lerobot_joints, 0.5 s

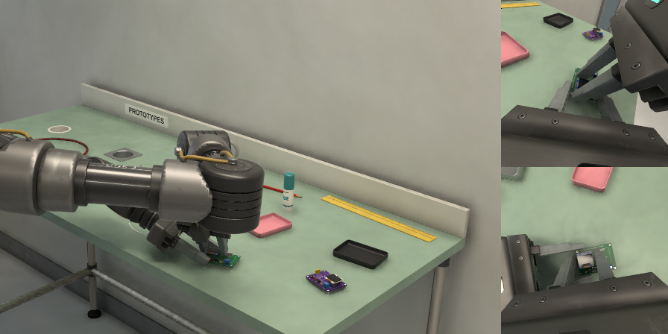R joints 84 59 -90 116 -64 -22 -56, 546 -329 27, 45 14 -88, 31 -95 0, 35. L joints 61 -13 -82 64 -22 -17 -117, 538 -322 15, 28 -84 -46, -95 -32 0, 49. Torso joints 637. Camera -545 -1227 763, 75 55 -37, 61 -80 3
{"right_j1.pos": 83.6, "right_j2.pos": 58.5, "right_j3.pos": -89.6, "right_j4.pos": 116.2, "right_j5.pos": -64.0, "right_j6.pos": -22.2, "right_j7.pos": -56.4, "right_grip.pos": 32, "left_j1.pos": 61.4, "left_j2.pos": -13.2, "left_j3.pos": -82.3, "left_j4.pos": 63.8, "left_j5.pos": -22.1, "left_j6.pos": -16.6, "left_j7.pos": -117.2, "left_grip.pos": 44, "t1.pos": 636.9}

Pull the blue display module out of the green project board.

{"right_j1.pos": 83.8, "right_j2.pos": 58.5, "right_j3.pos": -89.5, "right_j4.pos": 116.2, "right_j5.pos": -64.3, "right_j6.pos": -22.2, "right_j7.pos": -56.0, "right_grip.pos": 17, "left_j1.pos": 61.3, "left_j2.pos": -13.2, "left_j3.pos": -82.3, "left_j4.pos": 63.6, "left_j5.pos": -22.0, "left_j6.pos": -16.5, "left_j7.pos": -117.3, "left_grip.pos": 36, "t1.pos": 636.8}
